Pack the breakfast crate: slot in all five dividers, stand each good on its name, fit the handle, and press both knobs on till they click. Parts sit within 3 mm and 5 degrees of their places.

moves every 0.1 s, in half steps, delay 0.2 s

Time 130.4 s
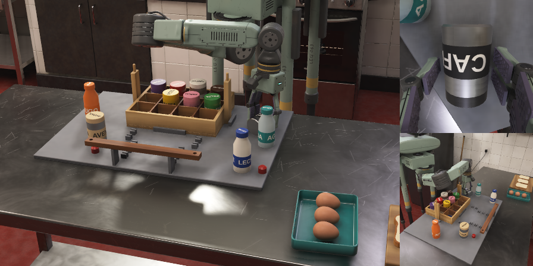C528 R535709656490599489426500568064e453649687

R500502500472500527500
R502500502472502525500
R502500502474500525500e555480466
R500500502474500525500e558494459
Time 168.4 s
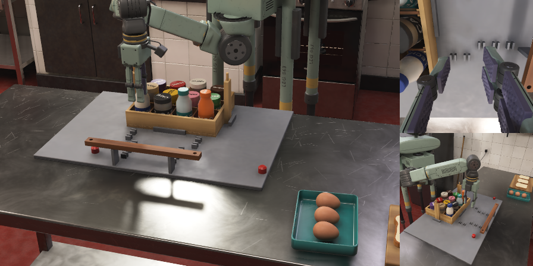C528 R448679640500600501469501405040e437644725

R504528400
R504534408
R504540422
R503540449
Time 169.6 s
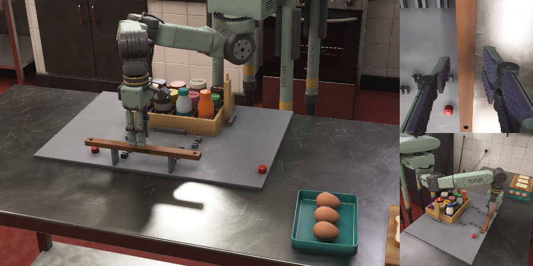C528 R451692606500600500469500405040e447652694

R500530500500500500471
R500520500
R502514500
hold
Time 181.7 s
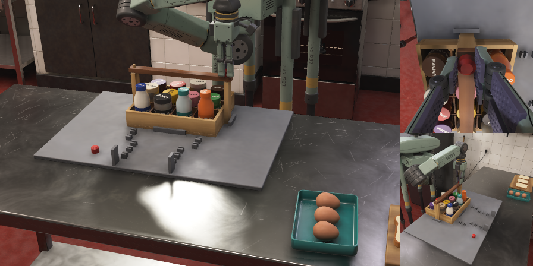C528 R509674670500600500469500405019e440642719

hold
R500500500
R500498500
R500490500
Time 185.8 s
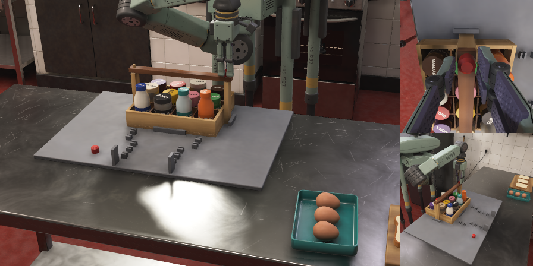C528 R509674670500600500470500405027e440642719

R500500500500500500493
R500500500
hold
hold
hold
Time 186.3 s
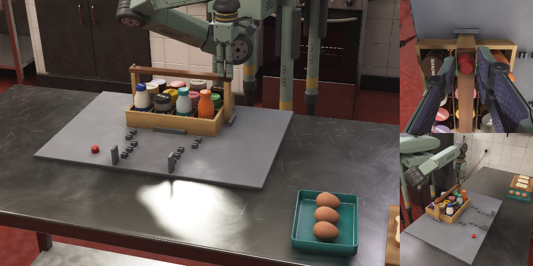C528 R509674670500600500470500405023e439642719

R500494500
R500488500
hold
R500494500
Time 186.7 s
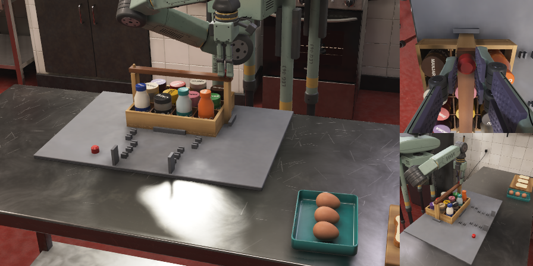C528 R509673670500600500470500405021e439642719

hold
hold
R496478499500500500515
R489464496
R463470484
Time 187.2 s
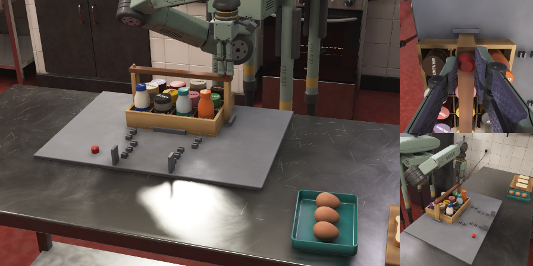C528 R509673670500600500470500405021e440642719

R436490473
R414512463e483520531
R403528458e485514541
R401534459e484520535
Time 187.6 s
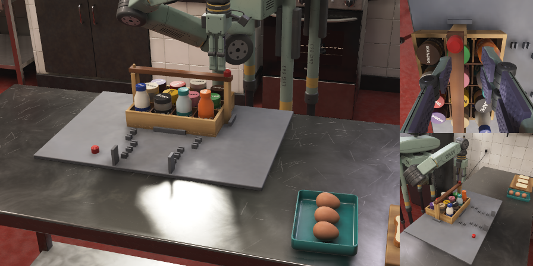C528 R502667666500600500470500405036e439643720

R401536459e490508534
R399536459e492508526
R399536459
R401538457e493516507
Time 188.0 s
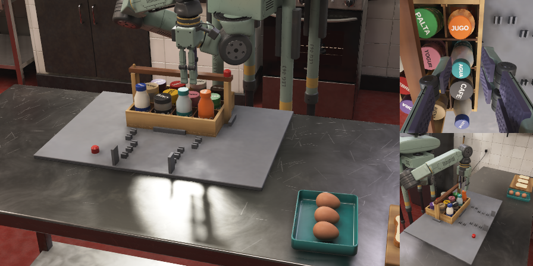C528 R481674657501600500470501405036e436646728

R403538456e501498506
R403534458e499504496
R399536459
R399538457
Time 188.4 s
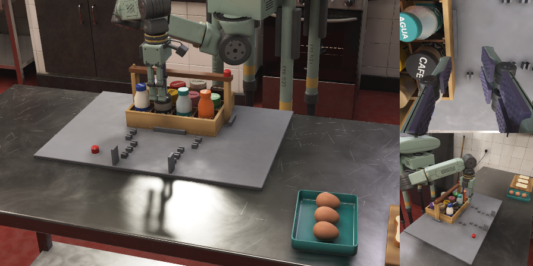C528 R459682648501600500470501405036e434648730

R403538456
R403538456
R403540456
R409544459
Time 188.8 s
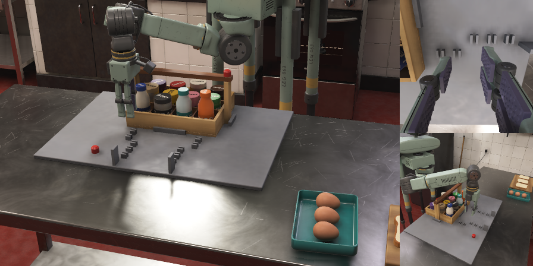C528 R437689639501600500470501405036e433653725

R425548467
R451544476
R473536487
R491520494
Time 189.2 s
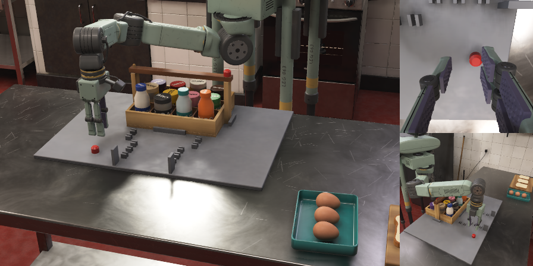C528 R418699631501600500470501405036e434659717

hold
hold
R502500500
R502504500
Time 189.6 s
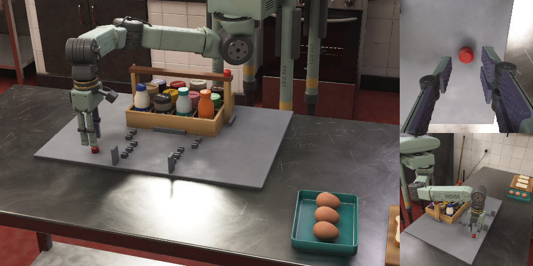C528 R415704629500600500470500405036e433661715

R500526500
R500546500500502500474
R500540500
R500520500500500500500
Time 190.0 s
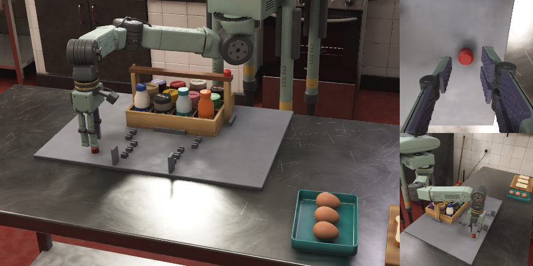C528 R415706629500600500470500405036e433662716

R500506500
hold
hold
hold
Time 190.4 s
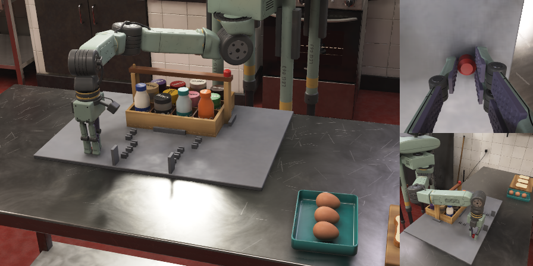C528 R415711629500600500469500405020e432665716

hold
R500480500
R501456504
R507436517
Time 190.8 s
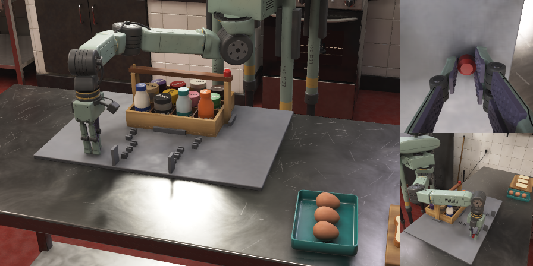C528 R415711629500600500469500405019e432665716

R515430536
R525432559
R530440576
R534444585
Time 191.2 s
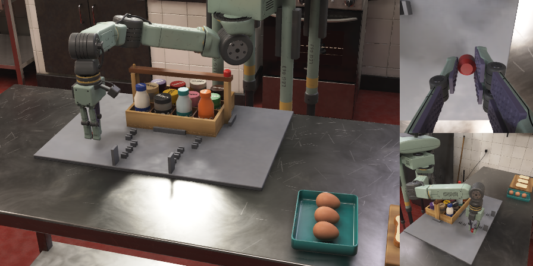C528 R417699633500600499469499405019e433659720

R534448589
R536450587
R536450589
R536450589
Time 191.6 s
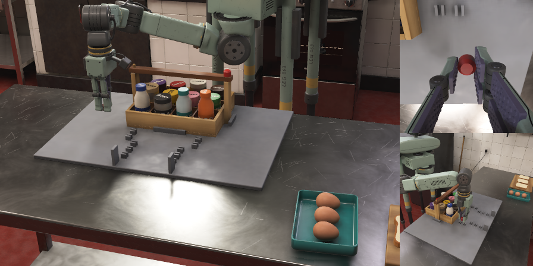C528 R423687650499600499469499405019e432653737

R534450589e527458583
R534452589e535452581
R536452587
R536462585
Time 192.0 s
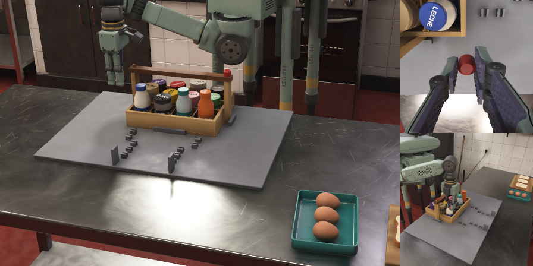C528 R431676670499600499469499405019e435647755

R530474576
R522494557
R514508532
R505510515
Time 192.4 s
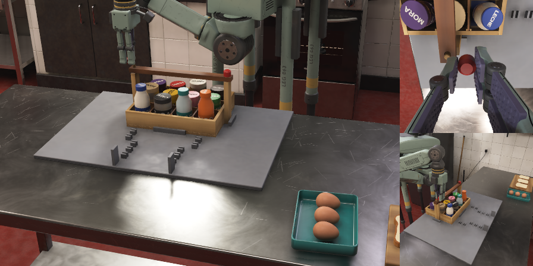C528 R438668688499600499469499405019e441643771

hold
R500502500
hold
hold
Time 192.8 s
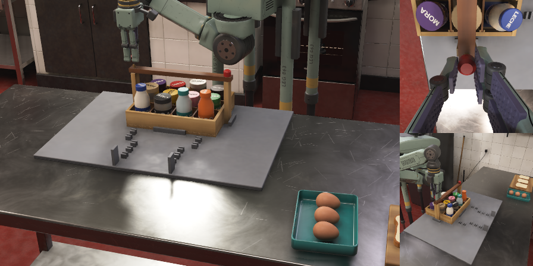C528 R440669692500600500469500405019e442645775

hold
R500508500
R500516500
R500516500
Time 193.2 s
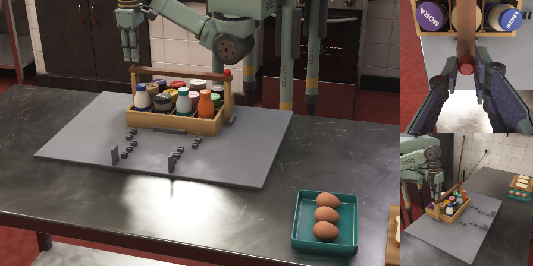C528 R440669692500600500469500405019e442645774

R500512500
R500514500
R500514500
R500510500
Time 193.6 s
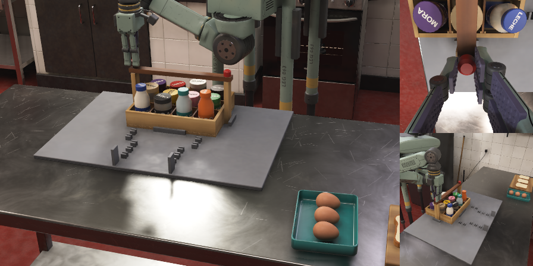C528 R440672692500600500469500405019e441647775

hold
hold
R500502500500500500510
hold
hold
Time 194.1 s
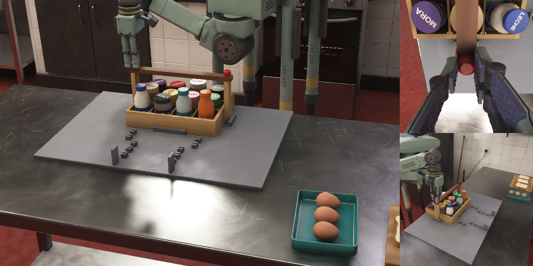C528 R440674692500600500469500405019e441648776

hold
hold
hold
R500494500
R500484500
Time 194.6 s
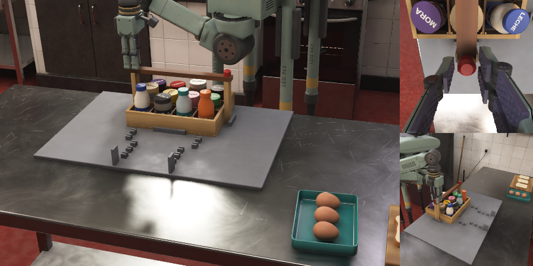C528 R440674692500600500469500405030e441648776

R500480500
R500480500
R500486498
hold
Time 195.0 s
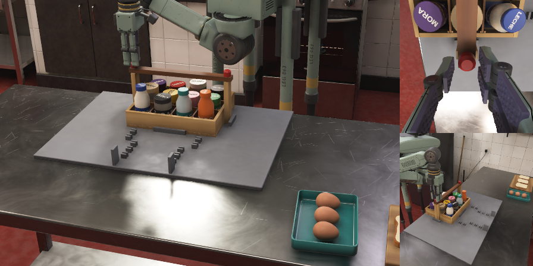C528 R440671692500600500469500405030e441646775

R500498500
R500500502502500500470
hold
R500500500500500500500
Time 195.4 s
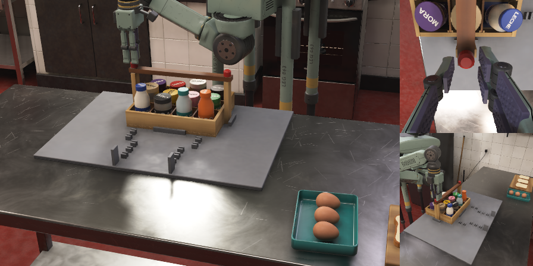C528 R440670692500600500469500405030e442645774

hold
hold
hold
hold
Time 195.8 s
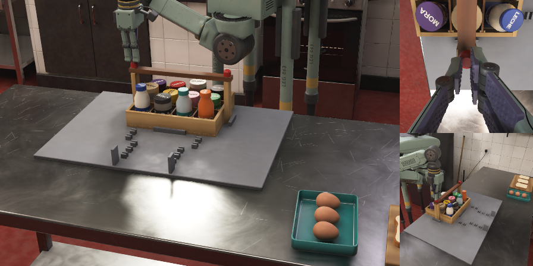C528 R440670692500600500469500405005e442645774

hold
hold
R500506500
R500512500
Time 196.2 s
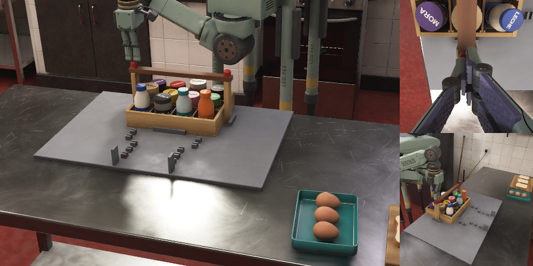C528 R440670692500600500469500405000e442645774

R500516500
R500518500
R500528500
R500534500
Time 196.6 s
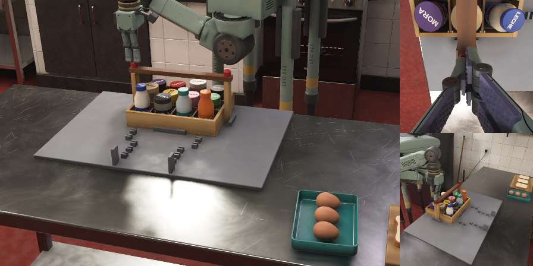C528 R440671692500600500469500405000e441646775

R500534500
hold
hold
R500514498e502498502
R500496498504500497521
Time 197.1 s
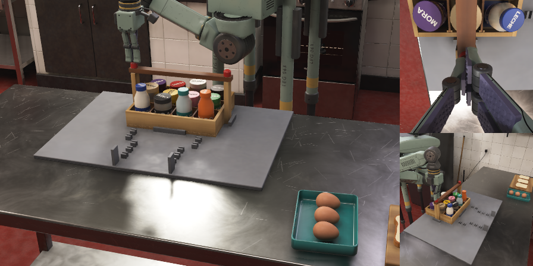C528 R440671692499600499469498405000e441647775

R500492500
hold
hold
hold
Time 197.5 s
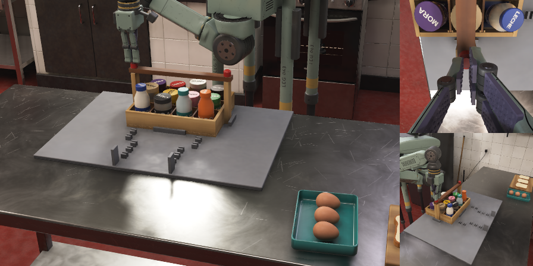C528 R440670692500600500469500405011e442645775

hold
R500502500
R500516500
R500528500
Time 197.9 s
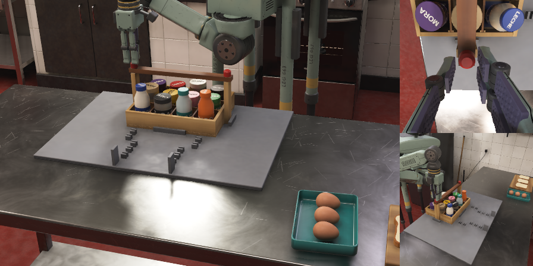C528 R440670692500600500469500405027e442645775

R500522500
hold
hold
R500500500500500500493
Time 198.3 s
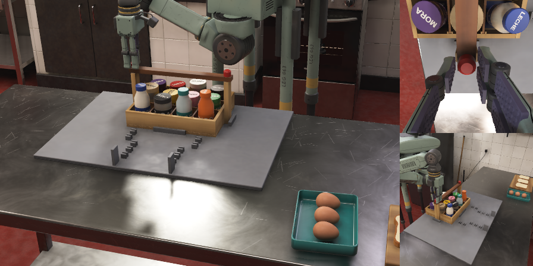C528 R440674692500600500469500405027e441647775

hold
hold
hold
hold
R500494500
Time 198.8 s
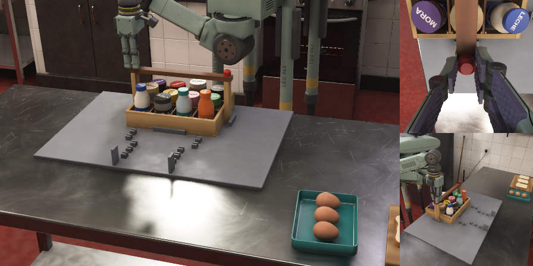C528 R440674692500600500469500405021e441647775

R500488500
R500488500
hold
hold
